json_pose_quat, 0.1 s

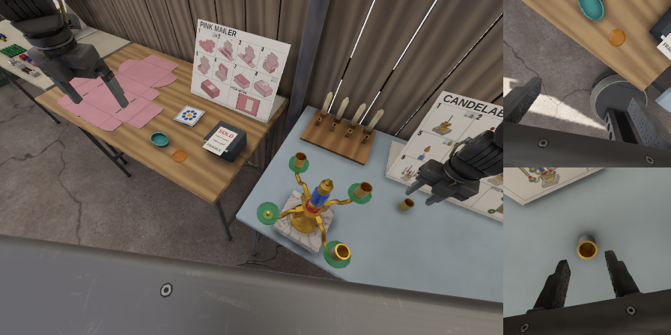R 433 -453 87, -1 0 -100, -49 -87 0, 45. L 474 421 315, 0 0 -100, 0 -100 0, 110. Base. Camera 120 7 634, 54 7 -84, 12 -99 0
{"right": {"position": [0.433, -0.453, 0.087], "rotation": [0.001, -0.967, 0.255, 0.004], "gripper": 0.045}, "left": {"position": [0.474, 0.421, 0.315], "rotation": [0.000, -1.000, 0.000, 0.000], "gripper": 0.110}, "base": [0.000, 0.000, 0.000]}

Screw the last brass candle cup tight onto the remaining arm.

{"right": {"position": [0.433, -0.454, 0.080], "rotation": [-0.001, -0.973, 0.232, -0.002]}}
